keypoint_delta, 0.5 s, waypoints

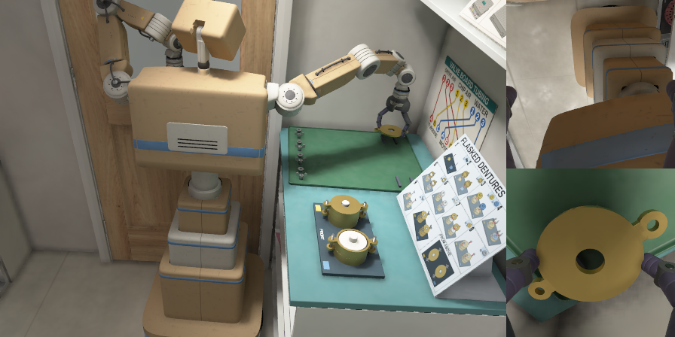R 599 836 1515, 0 100 0, -78 0 63, 84, tips 0 -51 146, 0 50 147. L -257 724 1459, 0 100 0, 100 0 -7, 126, tips 0 75 146, 0 -74 147. Base. Camera 895, 2 57 82, 100 -4 0

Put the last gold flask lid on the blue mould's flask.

R498497499490500509513500490t500520498i500471496 L498500498500500501500500501 B444559499
